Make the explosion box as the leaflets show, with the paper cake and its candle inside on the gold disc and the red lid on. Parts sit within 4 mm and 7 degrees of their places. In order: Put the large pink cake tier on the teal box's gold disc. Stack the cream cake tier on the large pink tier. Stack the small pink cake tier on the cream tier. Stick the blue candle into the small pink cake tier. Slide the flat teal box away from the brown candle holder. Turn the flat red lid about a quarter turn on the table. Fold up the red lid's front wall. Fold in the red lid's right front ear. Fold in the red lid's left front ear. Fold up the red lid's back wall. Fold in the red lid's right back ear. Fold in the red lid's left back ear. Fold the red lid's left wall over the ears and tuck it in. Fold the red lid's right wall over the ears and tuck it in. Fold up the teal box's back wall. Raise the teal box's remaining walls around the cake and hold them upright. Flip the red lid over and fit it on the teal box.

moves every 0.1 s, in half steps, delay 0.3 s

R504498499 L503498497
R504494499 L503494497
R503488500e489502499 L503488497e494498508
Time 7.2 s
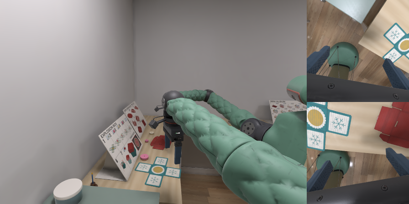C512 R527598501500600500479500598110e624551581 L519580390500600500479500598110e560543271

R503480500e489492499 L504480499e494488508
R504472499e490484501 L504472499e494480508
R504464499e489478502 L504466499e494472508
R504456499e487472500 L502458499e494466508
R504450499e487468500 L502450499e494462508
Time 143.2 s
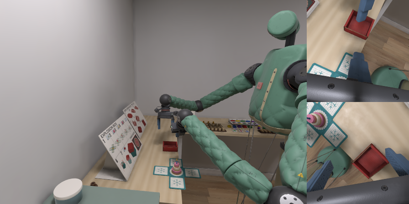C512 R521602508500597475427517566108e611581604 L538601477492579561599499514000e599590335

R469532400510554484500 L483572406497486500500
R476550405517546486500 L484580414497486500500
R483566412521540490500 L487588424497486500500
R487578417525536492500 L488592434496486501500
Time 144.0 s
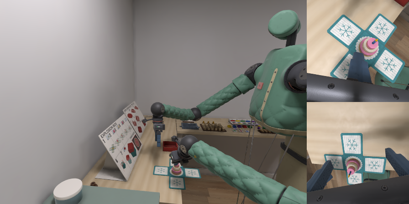C512 R507612469501599484495516599108e593589565 L530627438480581555594500535000e622583310

R501532489508508501500
R502508499
R503498503498500501500
hold
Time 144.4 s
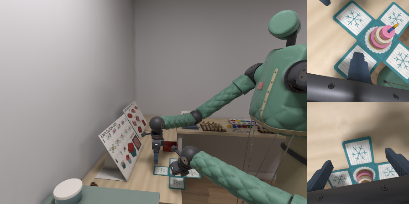C512 R506629458501600500511500599108e590591551 L529635433477581553592500540000e626584309

hold
hold
L503498503
R503496503 L501498504
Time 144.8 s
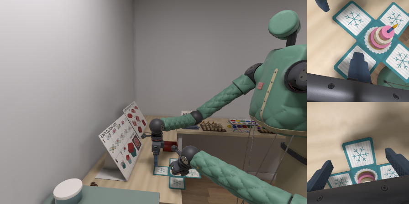C512 R506630457501600500512500599108e590591550 L530635433477582553592500540000e626584309

hold
hold
hold
R503522500500500500491 L504508502499498498500
R503548500 L505522503
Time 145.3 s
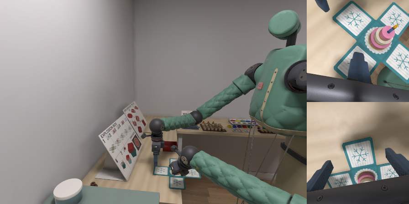C512 R506630457501600500512500599108e590591550 L529635434477582553592500540000e625584310

R504564502 L505534503
R504560502498500501500 L503536503
R504548502 L501532502
R504538502 L503526500
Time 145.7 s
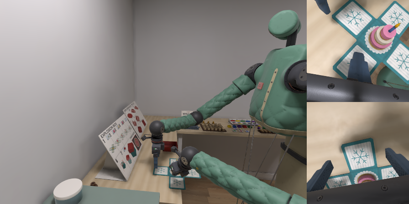C512 R506635457501600500512500599104e591593550 L530638434477582553592500540000e626585310

R503524503 L503520500
R501514502 L503516500
R501504502
hold
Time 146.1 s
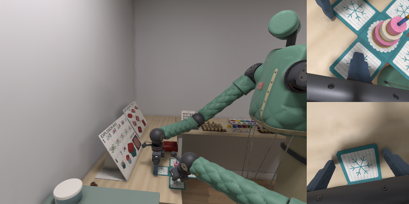C512 R506646457500600500512500599099e594596549 L530645434477582553592500540000e627587312

hold
R501500502500500500497
L501504502497500500500
R501500502500500500497
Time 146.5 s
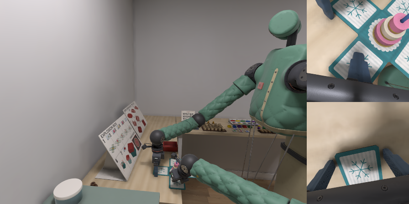C512 R506648457500600500512500599099e594597548 L530646434477582553592500540000e627588312

hold
R503500503500500500497
hold
R503500503500500500497
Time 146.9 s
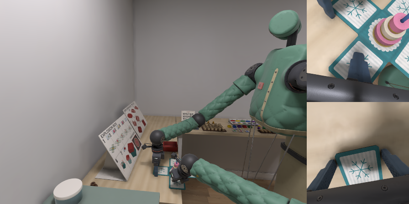C512 R506648457500600500511500599093e594597548 L530646434477582552592500540000e627588312

hold
R503500500500500500497
hold
hold
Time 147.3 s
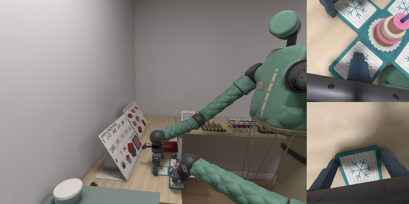C512 R506648457500600500511500599087e594597548 L530646434477582552592500540000e627588312

hold
R503496500
R503490500e490490495
R504480502
R506470500
R508464501
R513460500
R518456500
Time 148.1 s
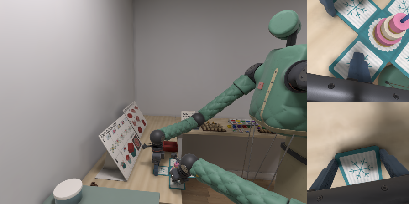C512 R506647457500600500511500599086e594596549 L530646434477582552592500540000e627588312

R523456499
R527458498501500507500
R531462497501500523500
R537466497503500534500
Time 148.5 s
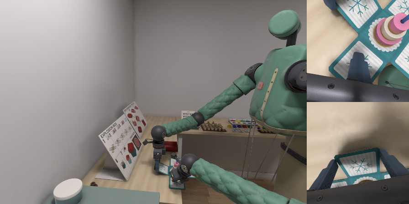C512 R508640457500600500511500599087e593595550 L530646434477582552592500540000e627588312

R541470499503500540500
R543474498505500540500e521508534
R547480497505500540500e522508531
R547486497505500540500e522510529
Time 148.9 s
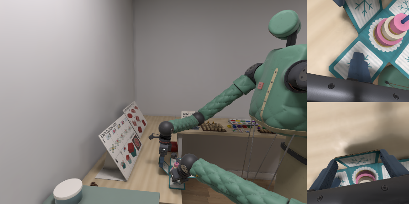C512 R514632456486599502511500599086e596596556 L530646434477582552592500540000e627588312

R547492497503500540500e526516525
R546496495504500541500e527516522
R541500496504500539500e526516515
R533502498503500529500e518512508
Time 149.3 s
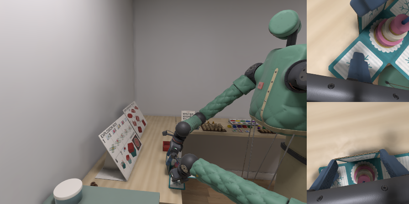C512 R523629455458591505511500599086e602599564 L530646434477582552592500540000e627588312

R523502499502500517500e511508504
R506498500e502500499
R484494503e490494495
R464492504499500496500e482488492
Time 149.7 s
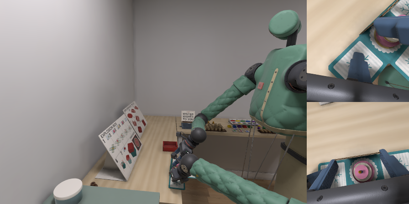C512 R531629454436576507511500599086e608602568 L530646434477582552592500540000e627588312

R453494506498500489500e475484487 L503504500
R450500509497500479500e473482484
R448508507497500471500e469484479
R454512508494498466500e469484474 L503502500
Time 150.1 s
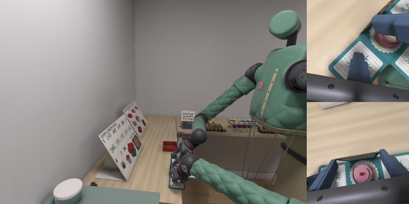C512 R528629455434575508512500599086e607601568 L530646434477582552592500540000e627588312

R463514506494498463500e470486468 L503496500
R471512503495500467500e476488468 L504484502
R480510504498502476500e479490473 L504464502
R490506503497500484500 L504458502
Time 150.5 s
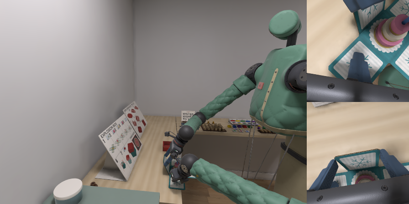C512 R517631456451587506512500599086e601598565 L530646434477582552592500540000e627588312

hold
L504492505
hold
hold
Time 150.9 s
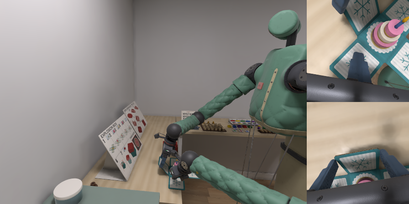C512 R512634456468595504511500599086e598596560 L530641433477582552591500540000e626586311

R501500502500500500514 L509488498493508514540
L520480496485518529540
L536482493477528546540
L547490494467534557540
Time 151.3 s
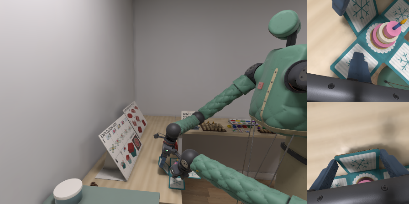C512 R512634457469595503511500599086e598596560 L530641434477582552592500540000e626586311

R501496502 L551498498461536562540
L545502504457536560540e531512497
L542506509453538559540
L536504514452536557531
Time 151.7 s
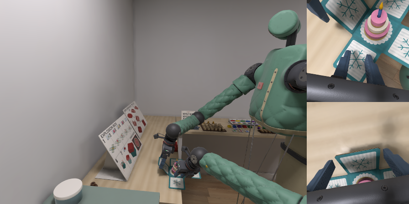C512 R512634456469595503511500599100e598596560 L536638432462581545592532521040e631583306

L531504518449534557500
R501492502 L531504524446534557500
R504468502 L528502526443532557500
R508444501497498500500 L525498529440530556500
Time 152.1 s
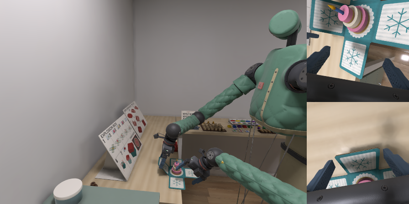C512 R512634457469595503511500599100e598596560 L543639433442574534575565487109e637585306

R531446497480484496500 L523496533439528555500
R559460492462470490500 L520492538437526556500
R581468502459466483500e549520563 L518490540437520556500
R586462511466470476500 L518486543434516559500
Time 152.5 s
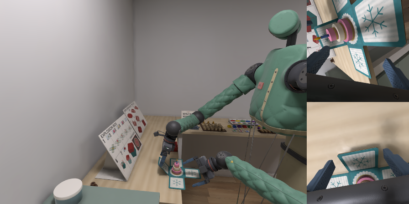C512 R513629456469595502511501599100e597595561 L549640438420555524533573440110e639591310

R575470507498494470500 L518484540434510559500
R560486493530518467500 L517484535437504556500
R544498481542528472500e440474430 L510494523445500547500e482532544
R525508484536524480500e438460453 L500502513459496535500e482522537
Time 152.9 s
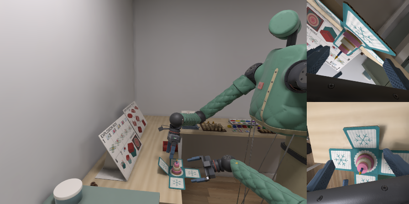C512 R524622456479595476493523597100e605598573 L553639445408533518500549413110e639599318

R512506492521514490500e456464477 L498502507479496518500
R507498502507506496500 L502498506492498507500
R507496505
R505496503500500500500
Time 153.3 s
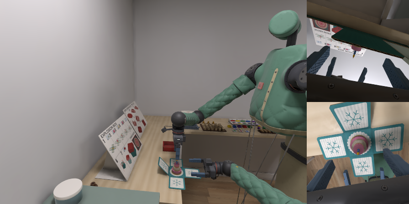C512 R535620454498600496509504600100e596593564 L555638451401503512488503401110e636605326

hold
hold
R499500498 L500500500
R499500498 L500500500
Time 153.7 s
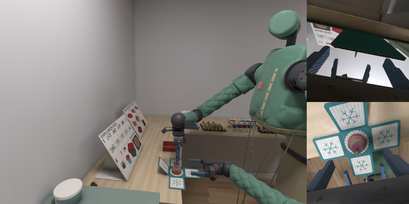C512 R536620455500600500512500599100e594591563 L555638452401500511489499401110e636606327

hold
L503498500
hold
hold
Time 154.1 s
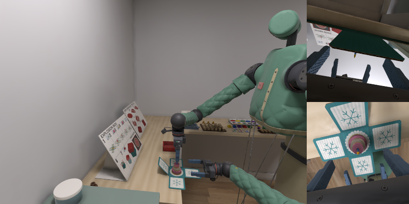C512 R535621454500600500511500599100e594591563 L555638452401501511489499401110e636606327

R506504500500502500460e493494501 L498530501501502502500
R507512499500504500460e490488506 L494564500501504502500
R504520502500502500460e486480512 L494582500
R503526503500500500460e494488508 L490578501
R503540503500500500460e504502502 L480554504
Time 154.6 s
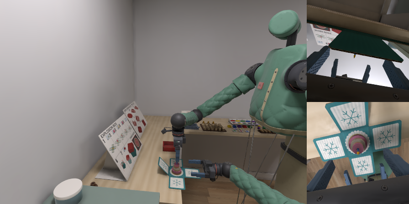C512 R536621454500600500512500599100e594591563 L555640451401500512488500401110e637606327

R504550502500500500460e512514495 L464524507
R503544503500500500460e509512495 L451500508
R503532503500500500460 L448496507
R501516502498500501464 L466494506
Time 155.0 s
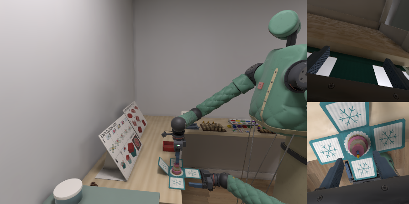C512 R536628454500600500513500599060e593589565 L552656452401500513487500401110e637609332

L490492503
L501480502
L503466500
L501462502
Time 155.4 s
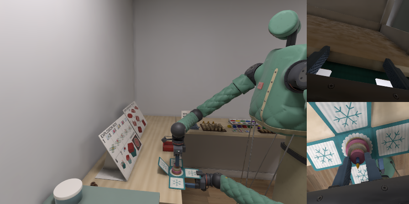C512 R536635454500600500513500599028e595591565 L542656453401500513487500401110e632609334

L501470502
L501474502
L498470501
L495462504
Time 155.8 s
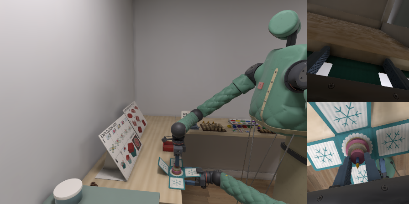C512 R536635454500600500513500599027e595591565 L542651453401500513487500401110e632608333

R507508502 L490456503e480488496
L485456505
L478464505
L464476507
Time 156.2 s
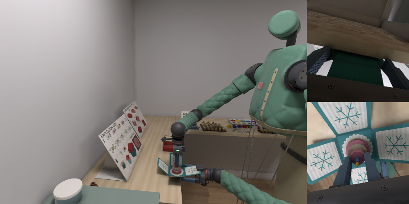C512 R536634454499600500513500599026e595591565 L542647453401501513487500401110e632607331

L452486509
L450494509
L458498507
L471498503
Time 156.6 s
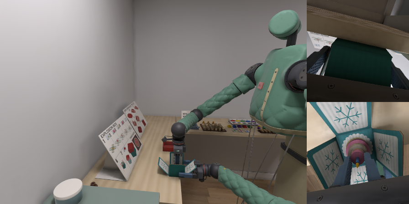C512 R536635454499600500513500599026e595591565 L537640453401500513487500401110e628605331

L481496503
L491498502
hold
hold
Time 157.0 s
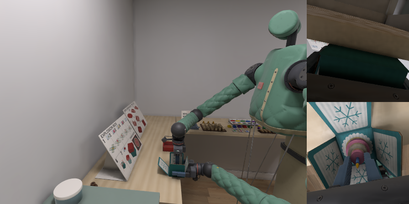C512 R536635454499600500513500599026e595591565 L528639455401500513487500401110e625605334

L501496502
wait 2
L501496502500500500490
L501496502500500500490
L501496502500500500490
L501498502500500500490
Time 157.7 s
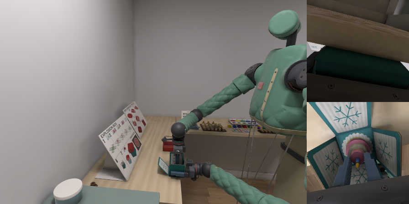C512 R536635454499600500513500599026e595591565 L527639455401500513487500401110e624605334

L501498502500500500490
hold
hold
hold
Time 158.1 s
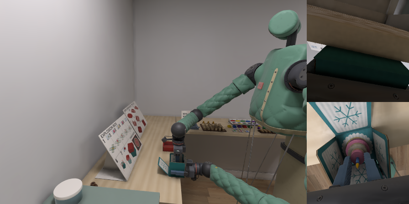C512 R536635454499600500513500599026e595591565 L527639455401500513487500401090e624605334

R503496503
R504484502
R504458502
R501426502
R506412519501500504500
R514422551502498514500
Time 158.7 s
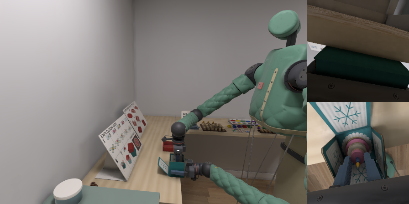C512 R536633454500600500513500599026e595591565 L527639455401500513487500401090e624605334

R522444584502498524500e519474589
R527470603502498527500e537478608 L498498504
R532488612502498524500e551482612 L495498504
R534498613502498524500e564484611 L490496503e482496507
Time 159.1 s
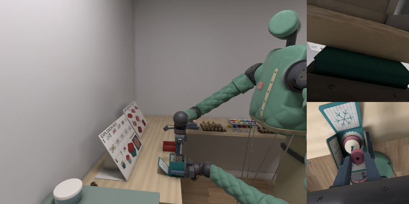C512 R538618460493600501512500599026e593587570 L527639455401500513487500401090e624605334

R531502610502498524500e570482609 L487496503
R531504610502498524500e577478608 L486498502
R531506610504498523500e583474606 L489500502
R533510609504498523500e587470602 L489496502
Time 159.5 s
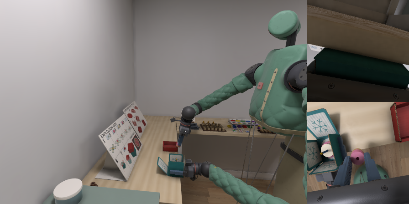C512 R544615482475597502511501599026e603583593 L525639455401500513487500401090e623605334

R531512610502498524500e596466600 L490496501
R531516607502498524500e601468593 L494498502
R528520597502498524500e595468580
R520524570503498521500e574478555 L500498500
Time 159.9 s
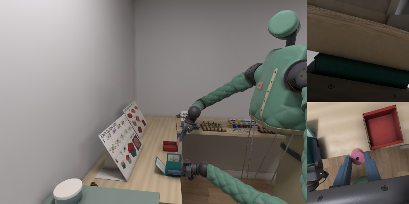C512 R549617502461592503509501600026e620578615 L523639455401500513487500401090e621604335

R511520541503498516500
R505508515502500509500 L500498497
hold
hold
